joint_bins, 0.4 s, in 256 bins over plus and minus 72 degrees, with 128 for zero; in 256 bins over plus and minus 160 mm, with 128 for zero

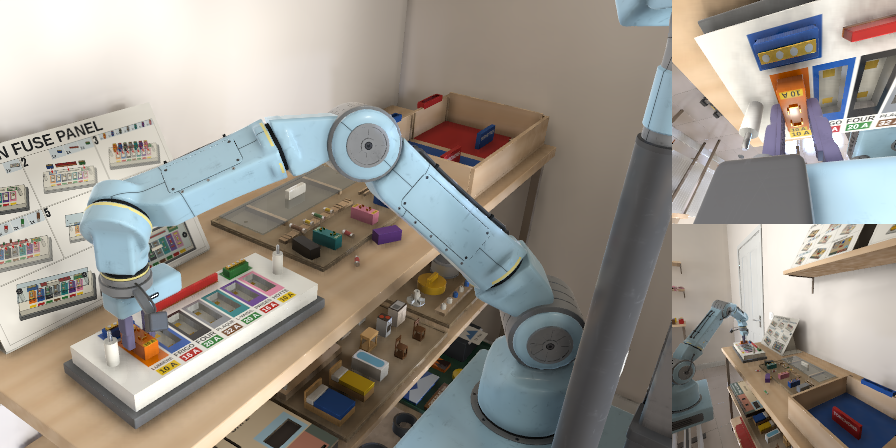R joints -32 43 22 72 -39 80 35, 502 420 73, 1 0 -100, -6 -100 0, 23. Torso joints 424. Base. Camera -158 892 677, 50 -73 -47, -81 -59 5

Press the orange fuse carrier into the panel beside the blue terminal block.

128 130 128 130 129 123 130 0 128 128 128 128
